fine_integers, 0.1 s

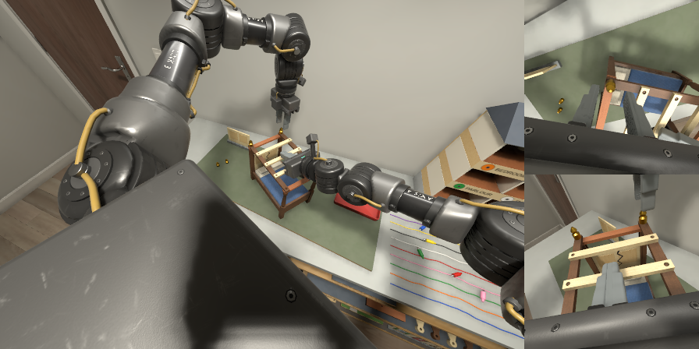R 470 324 1047, 19 88 -43, 98 -21 0, 0. L 568 426 1076, 0 0 -100, -22 -98 0, 35. Base. Head 46 53. Camera 98 51 1534, 42 43 -80, 72 -69 0
46991,32363,104743,-17180,-13826,-10794,0,56762,42555,107630,31206,-3490,63,3484,0,0,0,8042,9263

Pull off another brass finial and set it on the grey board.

47106,32290,103072,-17508,-14103,-10452,15,56841,42926,105611,31185,-3483,33,3484,-3,0,-1,8035,9258
